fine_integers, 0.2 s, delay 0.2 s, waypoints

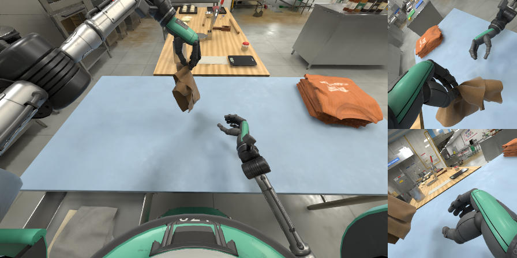R 467 -127 918, 69 64 -33, 71 -69 16, 33, tips 15 22 125, 21 71 126, 4 71 125, -12 72 122, -28 74 110. L 588 23 1097, 0 -1 -100, 13 99 -1, 1, tips 16 -43 123, 21 -59 125, 4 -57 125, -13 -53 122, -28 -54 109. Base. Head 0 48. Camera 113 0 1333, 61 0 -80, 0 -100 0
46744,-12720,91840,-20785,-10247,-15833,3348,1548,2229,12460,2104,7066,12571,441,7088,12547,-1238,7177,12197,-2770,7372,10950,58763,2276,109666,-2047,-31312,84,52,1630,-4251,12275,2092,-5862,12541,406,-5742,12487,-1295,-5277,12193,-2756,-5422,10950,0,0,0,-4,8378

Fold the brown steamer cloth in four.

46790,-10957,91341,-20587,-8649,-15616,3263,1548,2331,12459,2107,7058,12573,439,7080,12550,-1238,7077,12197,-2761,7378,10950,59206,2460,110457,-1896,-31310,61,0,1717,-5374,11842,2039,-4902,12209,440,-5417,12370,-1291,-5332,12183,-2762,-5415,10950,4,-1,-1,-99,8323
